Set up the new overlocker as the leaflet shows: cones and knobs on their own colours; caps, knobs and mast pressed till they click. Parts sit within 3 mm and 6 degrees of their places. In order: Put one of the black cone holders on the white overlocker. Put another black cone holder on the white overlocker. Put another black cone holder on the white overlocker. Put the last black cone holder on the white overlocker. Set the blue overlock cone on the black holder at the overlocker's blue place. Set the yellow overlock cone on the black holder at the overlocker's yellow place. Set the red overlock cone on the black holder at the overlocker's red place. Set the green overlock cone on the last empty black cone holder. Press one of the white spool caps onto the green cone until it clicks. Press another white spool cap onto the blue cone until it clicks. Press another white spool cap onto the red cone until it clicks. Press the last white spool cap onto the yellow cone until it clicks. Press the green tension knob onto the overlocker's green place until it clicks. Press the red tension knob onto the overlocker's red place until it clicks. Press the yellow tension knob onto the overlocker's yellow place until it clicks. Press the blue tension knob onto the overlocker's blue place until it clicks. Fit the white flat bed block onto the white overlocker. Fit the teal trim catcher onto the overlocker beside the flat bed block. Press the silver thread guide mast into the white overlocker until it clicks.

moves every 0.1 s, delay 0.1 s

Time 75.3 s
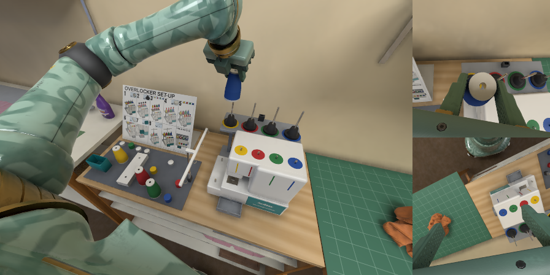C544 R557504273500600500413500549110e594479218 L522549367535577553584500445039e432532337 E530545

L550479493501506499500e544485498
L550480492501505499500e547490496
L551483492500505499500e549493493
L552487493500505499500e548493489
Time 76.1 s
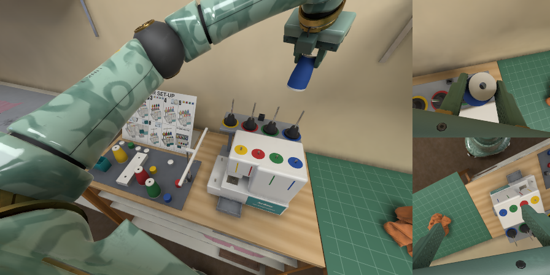C544 R557503272500600500413500549110e594479218 L567538360543577546573500432039e474523330 E530545

L526527497501505499500
L515525498501504499500
L507523499500503499500
L504520499500503499500
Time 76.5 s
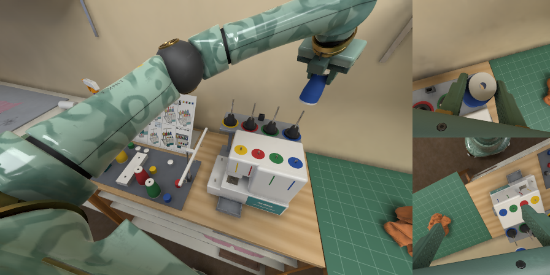C544 R557503272500600500413500549110e594479218 L578549358547577544568500427039e483529327 E530545

L502512499
hold
hold
L499499500
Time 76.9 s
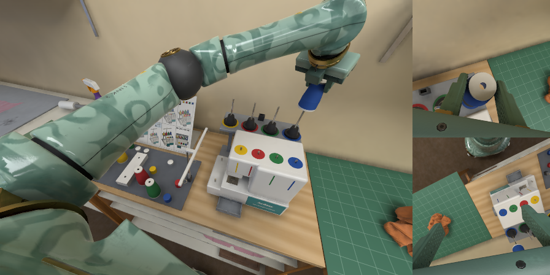C544 R557503272500600500413500549110e594479218 L579553358548576543567500425039e483533327 E530545

hold
hold
L499509499499500501500
L498519499
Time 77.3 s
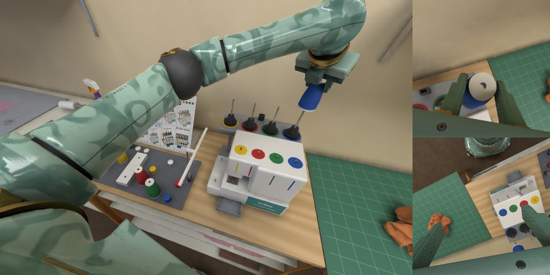C544 R557503272500600500413500549110e594479218 L578554358548577543567500425039e483533327 E530545

L499525499499500500500
L499528499
L499530499
L500529499
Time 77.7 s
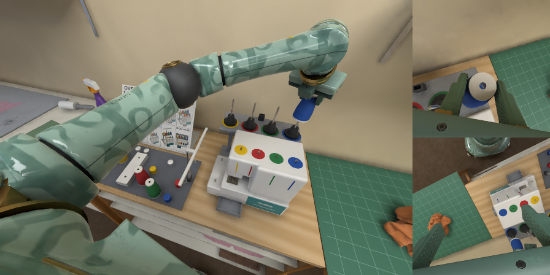C544 R557503272500600500413500549110e594479218 L578566358547577542567499426039e482538328 E530545

L500525499
L499522499e497508500
L499517499
L499512499
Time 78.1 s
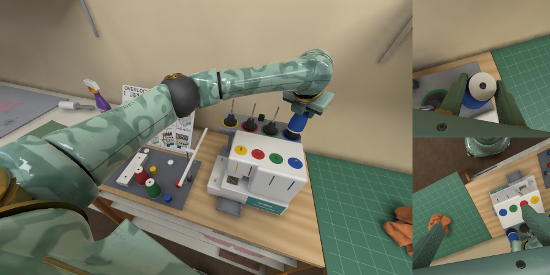C544 R557504273500600500413500549110e594480218 L578577358548577542567499426039e481545329 E530545

L499512499
L500510500
L500505500
hold
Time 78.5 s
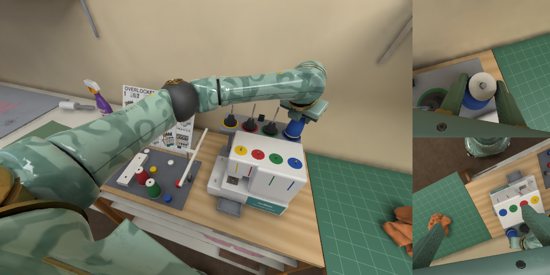C544 R558505273500600500413500549110e594480218 L578582359548577542567499426039e480548329 E530545

hold
hold
L500500500500500500517
hold
hold
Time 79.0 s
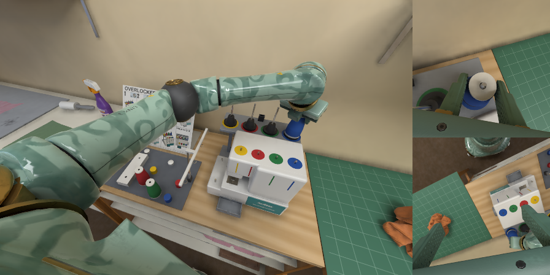C544 R558504273500600500413500549110e594480218 L578583359548577542567499426041e480548329 E530545

hold
L498497498
L491487493
L483476487
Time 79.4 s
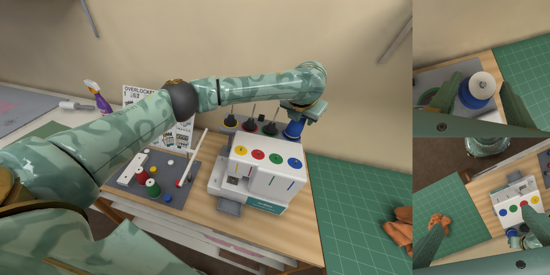C544 R558505273500600500413500549110e594480218 L578582358548577542567499425056e480548329 E530545

L471471485
L461473485500499500500
L456484491499495501500
L455497498498491502500
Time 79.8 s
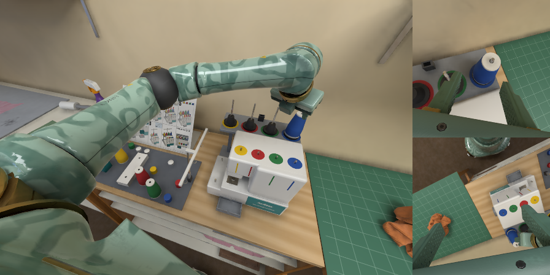C544 R558504273500600500413500549110e595480218 L564571352548577543568499426056e469543334 E530545

L452507504498489502500
L448513507499488502500
L446516508499487502500
L446517508498488502500
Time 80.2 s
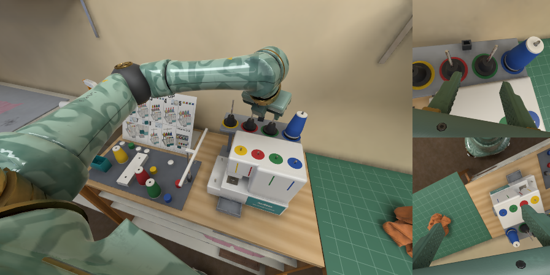C544 R558505273500600500413500549110e594480218 L542574354538578549579499439056e453542338 E530545

L446517508498488502500
L445518508499488502500
L446517508499488501500
L446516508498489501500
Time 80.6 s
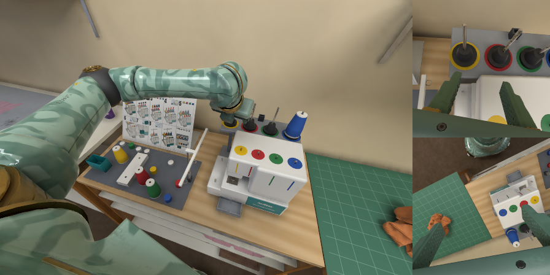C544 R558504273500600500413500549110e594480218 L519582357528580553589499454056e434544338 E530545

L445517508498489501500
L445517508499488501500
L445517507499488502500
L446517507498488502500
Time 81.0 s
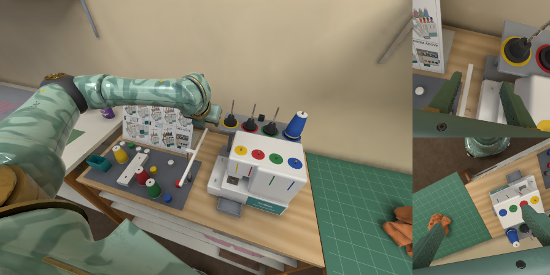C544 R558504273500600500413500549110e595480218 L495589361519581556595499469056e415546333 E530545

L446517507498488501500
L446517507498489500500
L447516507499489500500
L447516507499489501500
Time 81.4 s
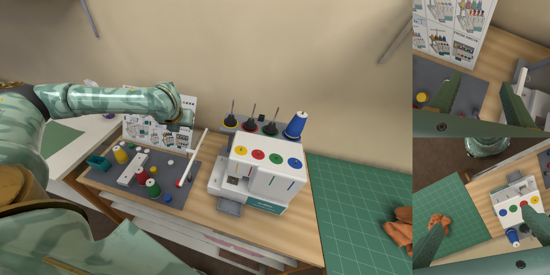C544 R558504273500600500413500549110e595480218 L472597364509583555599499486056e398547324 E530545

L447516506498489501500
L447516506498488501500
L447516507499488501500
L447517507499489500500
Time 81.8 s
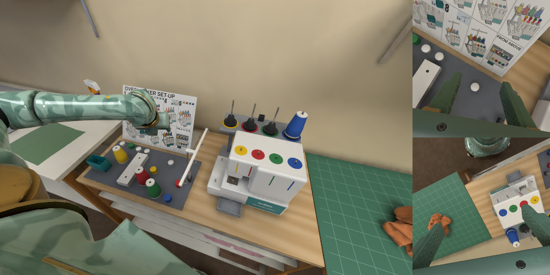C544 R558504273500600500413500549110e595480218 L449604368498584554600500504056e385545312 E530545

L446517506499489500500
L447516506499489500500
L447515506498489500500
L447516506498489500500
